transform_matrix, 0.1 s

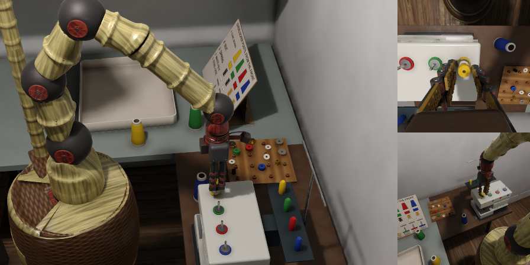R 392 -210 274, 0 1 -100, 31 95 1, 32. Base. Camera -168 -1185 1521, 33 65 -69, 89 -46 0
matrix: -0.949 0.314 0.001 0.392 0.314 0.949 0.012 -0.210 0.003 0.011 -1.000 0.274; gripper: 0.032
base: 0.000 0.000 0.000

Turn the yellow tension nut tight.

matrix: -0.965 0.263 -0.002 0.392 0.263 0.965 0.012 -0.209 0.005 0.011 -1.000 0.274; gripper: 0.040
